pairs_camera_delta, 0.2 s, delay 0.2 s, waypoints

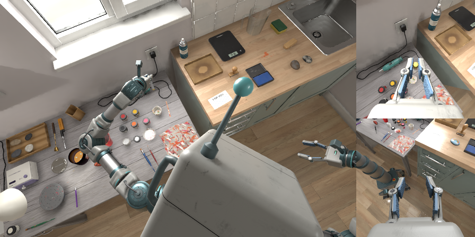R 532 131 821, -60 -10 79, 49 -83 27, 51. L -152 -214 1009, 19 -44 88, 98 14 -14, 11. Base. Camera 1973, -9 -37 -92

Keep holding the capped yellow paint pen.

R: position x=+1 y=+0 z=+0 rotation rx=-0.1 ry=+0.0 rz=-0.1 | L: position x=+1 y=+0 z=-1 rotation rx=+0.1 ry=-0.2 rz=+0.1 grip=-10 | base forward=+4 left=+62 turn_left=-6.4
